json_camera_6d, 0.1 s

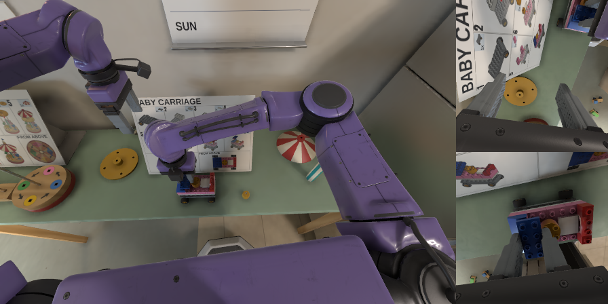R -140 85 540, 0 55 83, 100 -2 1, 31. L -273 -95 467, 0 56 83, 3 83 -56, 76. Base. Camera 617, 0 -55 -83
{"right": {"position": [-0.140, 0.085, 0.540], "rotation": [-0.026, -0.833, 0.552, 1.000, -0.022, 0.014], "gripper": 0.031}, "left": {"position": [-0.273, -0.095, 0.467], "rotation": [1.000, -0.019, 0.016, 0.025, 0.830, -0.558], "gripper": 0.076}, "base": [0.000, 0.000, 0.000]}

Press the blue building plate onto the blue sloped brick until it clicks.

{"right": {"position": [-0.142, 0.087, 0.544], "rotation": [-0.026, -0.834, 0.552, 1.000, -0.022, 0.014], "gripper": 0.019}, "left": {"position": [-0.273, -0.095, 0.467], "rotation": [1.000, -0.019, 0.016, 0.025, 0.830, -0.557], "gripper": 0.076}, "base": [0.000, 0.000, 0.001]}
